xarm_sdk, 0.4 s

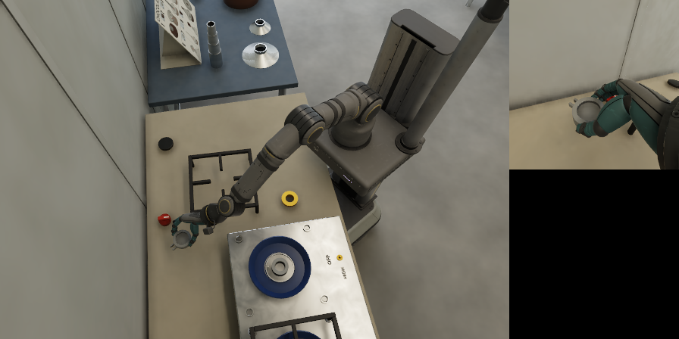R 722 -71 84, 62 20 -76, 30 -95 0, 51, tips 13 9 104, 18 72 105, 3 73 105. Base. Camera 765 376 1181, -30 -39 -87, -78 63 -2
arm.set_servo_cartesian([722.2, -70.6, 83.8, 179.9, -40.9, 17.5])
arm.set_gripper_position(536)
arm.move_thumb(13.2, 9.2, 104.4)
arm.move_index(17.9, 72.2, 105.2)
arm.move_middle(3.5, 72.9, 104.9)
base.move(0.0, 0.0, 0.0)

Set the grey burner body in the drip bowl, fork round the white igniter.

arm.set_servo_cartesian([663.0, 15.2, 135.5, 180.1, -40.5, 6.9])
arm.set_gripper_position(378)
arm.move_thumb(14.8, 33.9, 99.4)
arm.move_index(17.5, 56.4, 103.5)
arm.move_middle(3.5, 62.8, 103.3)
base.move(-0.1, -0.1, 0.0)
